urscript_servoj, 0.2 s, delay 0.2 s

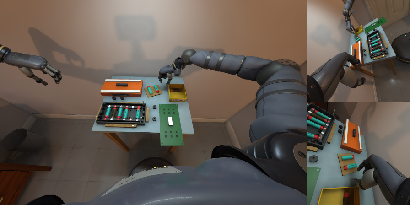R joints 84 53 -95 92 94 -44 -14, 585 -204 90, 0 0 -100, 64 77 -1, 14, tips 15 26 125, 15 67 126, 7 43 72, -10 40 66, -22 39 58. L joints 93 55 -82 62 123 -91 -75, 576 360 233, 0 0 -100, -7 100 0, 36, tips 15 -21 125, 24 -72 125, 6 -72 126, -10 -40 66, -22 -39 60. Torso joints 704. Base. Head -14 55. Camera 120 -17 564, 56 -14 -82, -24 -97 0
servoj([1.4642, 0.9200, -1.6601, 1.6124, 1.6470, -0.7717, -0.2439]) # right
rq_move(217) # right
set_thumb([0.015, 0.026, 0.125]) # right
set_index([0.015, 0.067, 0.126]) # right
set_middle([0.007, 0.043, 0.072]) # right
set_ring([-0.010, 0.040, 0.066]) # right
set_little([-0.022, 0.039, 0.058]) # right
servoj([1.6205, 0.9553, -1.4347, 1.0836, 2.1418, -1.5859, -1.3113]) # left
rq_move(158) # left
set_thumb([0.015, -0.021, 0.125]) # left
set_index([0.024, -0.072, 0.125]) # left
set_middle([0.006, -0.072, 0.126]) # left
set_ring([-0.010, -0.040, 0.066]) # left
set_little([-0.022, -0.039, 0.060]) # left
set_torso([0.704])
set_base([0.000, 0.000, 0.0000])
set_head([-0.2429, 0.9589])

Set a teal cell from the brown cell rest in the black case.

servoj([1.2883, 0.6321, -1.3789, 1.1805, 1.9384, -1.1960, -1.1596]) # right
rq_move(216) # right
set_thumb([0.015, 0.025, 0.125]) # right
set_middle([0.007, 0.043, 0.073]) # right
set_little([-0.022, 0.039, 0.060]) # right
servoj([1.6231, 0.9577, -1.4339, 1.0888, 2.1421, -1.5867, -1.3072]) # left
set_thumb([0.015, -0.020, 0.125]) # left
set_little([-0.021, -0.039, 0.060]) # left
set_torso([0.703])
set_base([0.000, 0.000, -0.0003])
